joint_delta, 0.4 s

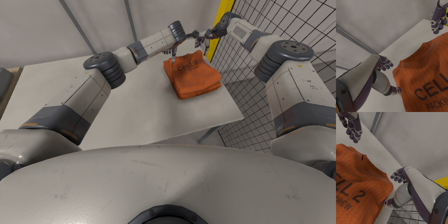R joints 83 21 -92 33 107 -45 -26, 798 -210 951, 5 2 -100, 86 51 6, 70, tips 15 4 124, 21 89 126, 4 89 125, -12 90 122, -27 90 109. L joints 76 0 -78 53 34 -76 72, 730 -17 951, 5 1 -100, -96 -28 -5, 70, tips 15 -5 125, 21 -89 125, 4 -89 125, -13 -90 122, -27 -91 108. Torso joints 720. Base. Head 0 63. Camera 113 0 1411, 45 0 -89, 0 -100 0

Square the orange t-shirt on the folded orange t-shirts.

R492487506479502502488499t500500500m500500500r500500500l500501499 L497487495474491511501500r500500500l500500500 B500500500 E500499
